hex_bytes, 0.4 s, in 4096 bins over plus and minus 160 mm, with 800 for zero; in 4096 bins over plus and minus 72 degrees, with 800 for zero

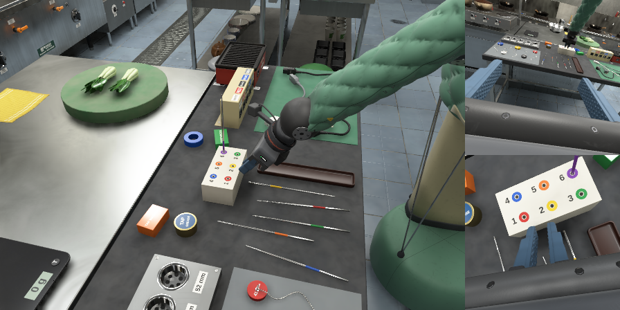R 27 584 673, -53 81 24, 41 -1 91, 16. L 814 353 224, -97 11 23, 23 2 97, 110. Camera 677, -1 63 77, 100 1 0

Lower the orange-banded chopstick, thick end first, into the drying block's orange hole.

5D845577A84A512749DB57FE80080E801800800000
